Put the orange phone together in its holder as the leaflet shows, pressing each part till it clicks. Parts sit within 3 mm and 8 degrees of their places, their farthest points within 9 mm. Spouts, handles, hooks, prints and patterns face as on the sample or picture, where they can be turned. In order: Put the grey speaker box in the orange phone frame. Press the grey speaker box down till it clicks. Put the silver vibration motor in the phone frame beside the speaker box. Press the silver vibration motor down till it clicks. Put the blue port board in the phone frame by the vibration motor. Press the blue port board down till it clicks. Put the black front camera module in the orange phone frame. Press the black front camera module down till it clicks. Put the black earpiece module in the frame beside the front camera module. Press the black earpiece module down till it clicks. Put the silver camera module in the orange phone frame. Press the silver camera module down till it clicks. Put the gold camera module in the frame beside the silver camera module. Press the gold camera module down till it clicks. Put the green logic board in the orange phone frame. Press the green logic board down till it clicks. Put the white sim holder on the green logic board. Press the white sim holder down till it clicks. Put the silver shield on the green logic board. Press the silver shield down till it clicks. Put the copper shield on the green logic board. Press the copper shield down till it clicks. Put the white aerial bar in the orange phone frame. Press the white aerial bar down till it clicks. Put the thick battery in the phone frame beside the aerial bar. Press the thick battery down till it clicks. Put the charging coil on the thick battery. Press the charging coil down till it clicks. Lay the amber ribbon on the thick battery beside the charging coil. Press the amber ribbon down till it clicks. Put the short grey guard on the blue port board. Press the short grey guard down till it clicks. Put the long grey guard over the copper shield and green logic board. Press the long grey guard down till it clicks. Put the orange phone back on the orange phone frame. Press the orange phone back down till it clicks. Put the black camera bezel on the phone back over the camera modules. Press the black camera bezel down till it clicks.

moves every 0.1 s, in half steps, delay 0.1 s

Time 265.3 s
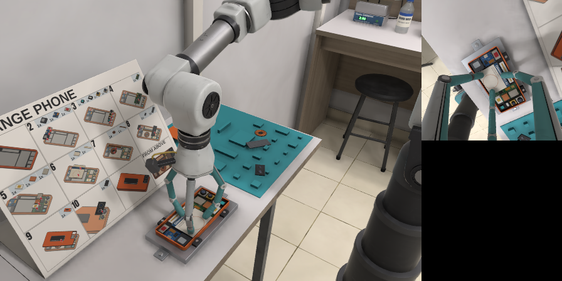C535 R494650389499600499512501599038t500473697i522514697m480513696e538549461

R505520514t500505501i499499501m499500501
R505490521t500485508i521513508m478514508
R505468521t500483508i521514507
R503468512t500484506i520512505m483511505
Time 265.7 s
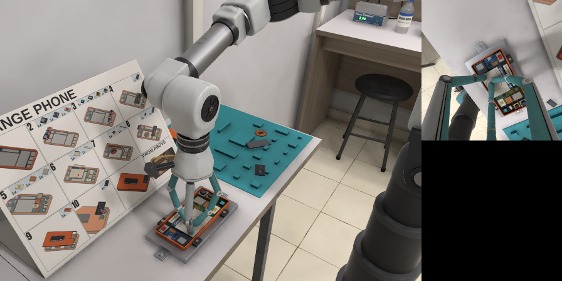C535 R494651387499600498511502599009t500481694i506503693m493503693e539550462

Rt500490503i511506502m493505502
Rt500502499i502501500m498501500
R502494496t500506498i498499500m500499500
Rt500506498
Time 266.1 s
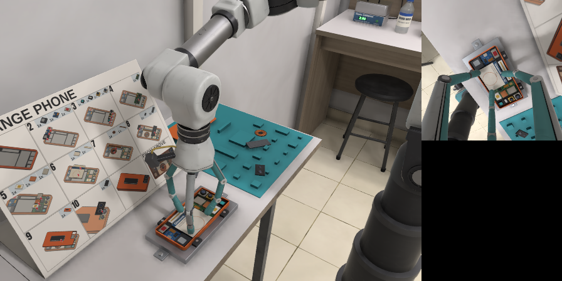C535 R495647390500600500511500599056t500463702i530517700m473516700e538547462

Rm501500500
R501488497
R501472497
R501470497
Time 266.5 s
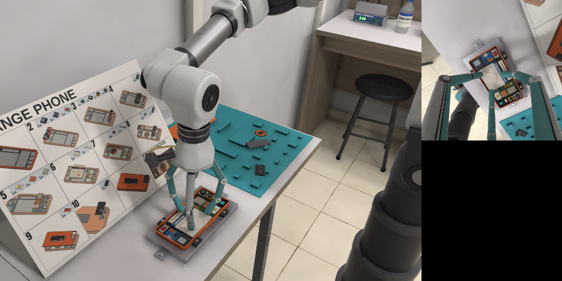C535 R495647390500600500511500599049t500469700i527515700m473515700e538547462

R501478497
hold
hold
hold
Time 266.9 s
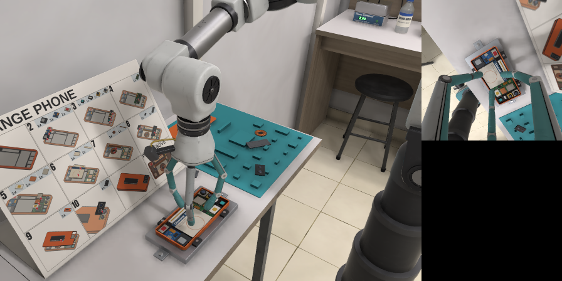C535 R495643390500600500511500599049t500469700i527515700m473516700e538545463

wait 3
R511496517t500506500i495497500m505497500
R522494539
R538492573500498500500t500506500i495497500m505497500
R551492596t500505498i494497498m506496498
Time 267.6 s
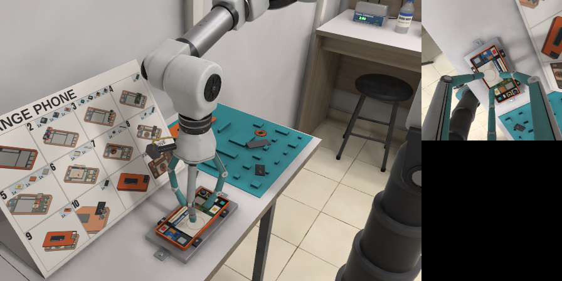C535 R496643392500600500511500599040t500474700i523513700m477513700e539544465

R560494612t500513496i485491495m515491495
R564494618500498500500t500501500i499500500m500499500
R565496620t500496502i504502502m496503502
R565496620499498498500m492505503
